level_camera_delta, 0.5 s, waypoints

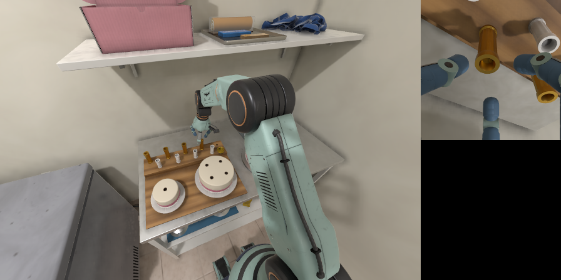R -57 544 565, -13 99 9, -90 -8 -42, 51, tips 0 -33 147, 29 17 146, -29 17 146. Base. Head -21 45. Camera 683, 0 71 71, 100 0 0

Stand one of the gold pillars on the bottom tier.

R505541502500500500486t500510500i493496500m506496500
